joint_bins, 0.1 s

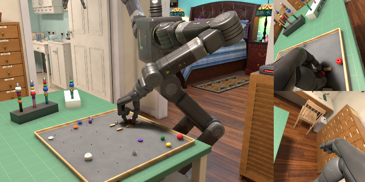R joints 3 129 31 92 120 -77 21, 415 -370 479, 0 0 -100, 100 0 0, 96, tips 15 -12 123, 21 106 124, 4 106 125, -13 107 122, -28 104 102. L joints 68 111 -98 127 105 -26 -43, 262 394 21, 0 0 -100, -77 64 0, 8, tips 15 -30 124, 15 -64 125, 7 -43 75, -10 -40 66, -21 -39 59. Torso joints 258. Base. Camera 479 1350 423, -24 -93 -28, -97 26 -1

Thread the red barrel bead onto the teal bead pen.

128 128 128 128 128 128 128 255 128 128 128 128 128 128 128 128 128 128 128 128 128 128 128 128 128 128 128 128 128 128 3 128 128 128 128 128 128 128 128 128 128 128 128 128 128 128 128 128 128 128
